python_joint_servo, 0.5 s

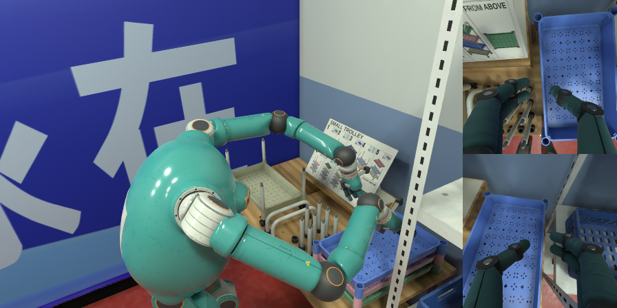R joints 68 36 -42 84 34 -66 116, 685 -106 847, 64 17 -75, 39 -91 13, 31, tips 0 -24 146, 12 24 147, -12 24 147. L joints 99 39 -83 76 -109 74 -17, 626 100 843, 31 10 -95, 18 -98 -4, 32, tips 0 25 146, 12 -24 147, -12 -24 146. Torso joints 441. Base. Camera 87 -877 1660, 7 88 -48, 99 -13 -10
right.servo_j([1.190, 0.632, -0.732, 1.470, 0.598, -1.153, 2.018])
right.gripper.move(0.031)
right.move_thumb(0.000, -0.024, 0.146)
right.move_index(0.012, 0.024, 0.147)
right.move_middle(-0.012, 0.024, 0.147)
left.servo_j([1.725, 0.682, -1.446, 1.335, -1.903, 1.294, -0.296])
left.gripper.move(0.032)
left.move_thumb(0.000, 0.025, 0.146)
left.move_index(0.012, -0.024, 0.147)
left.move_middle(-0.012, -0.024, 0.146)
torso.move(0.441)
base.move(0.000, 0.000, 0.000)

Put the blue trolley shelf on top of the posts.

right.servo_j([1.179, 0.598, -0.705, 1.408, 0.544, -1.140, 2.104])
right.gripper.move(0.032)
right.move_thumb(0.000, -0.025, 0.146)
left.servo_j([1.761, 0.563, -1.454, 1.146, -1.852, 1.394, -0.285])
left.move_middle(-0.012, -0.024, 0.147)
